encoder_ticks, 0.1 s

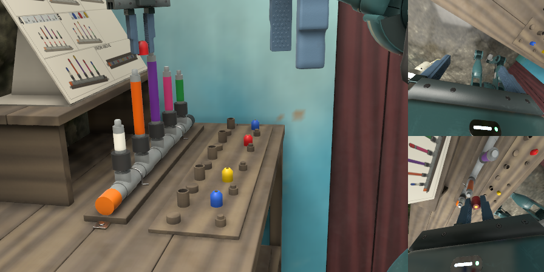R joints 112 36 -101 67 -74 100 -89, 557 -265 276, -1 0 -100, -88 -48 1, 20. L joints 128 54 -98 112 -60 102 -120, 368 225 321, 0 0 -100, 0 -100 0, 110. Torso joints 359. Base. Camera 453 629 365, -1 -96 -29, -100 2 -4
3326,2460,899,2806,1202,3183,1039,20,3508,2662,931,3327,1361,3214,685,110,359,0,0,2048

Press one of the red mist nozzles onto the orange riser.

3303,2432,897,2765,1190,3163,1024,0,3508,2661,931,3327,1361,3214,685,110,359,0,0,2048
